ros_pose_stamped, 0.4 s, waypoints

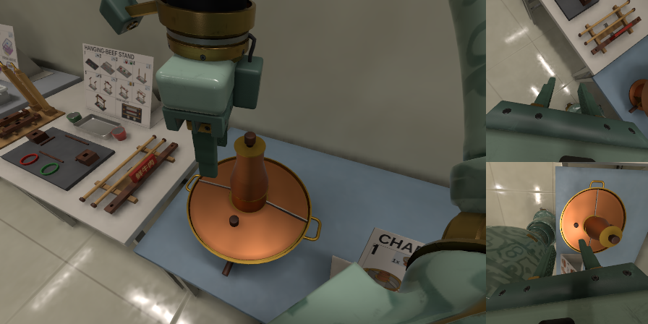R 318 -92 449, 4 6 -100, 80 -60 0, 44. L 447 338 323, 46 -9 -88, -18 -98 0, 44. Base. Head -28 47. Camera 139 -37 627, 60 -32 -73, -47 -88 0
right_pose: {position: {x: 0.3185, y: -0.0924, z: 0.4488}, orientation: {x: -0.893, y: -0.449, z: -0.032, w: 0.015}}
right_gripper: {position: 0.0444}
left_pose: {position: {x: 0.4466, y: 0.3376, z: 0.3234}, orientation: {x: 0.966, y: -0.086, z: 0.241, w: 0.023}}
left_gripper: {position: 0.0441}
base: {forward: 0.0000, left: 0.0000, turn_left: 0.000}
head: {pan: -0.489, tilt: 0.820}

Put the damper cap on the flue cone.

finished: true
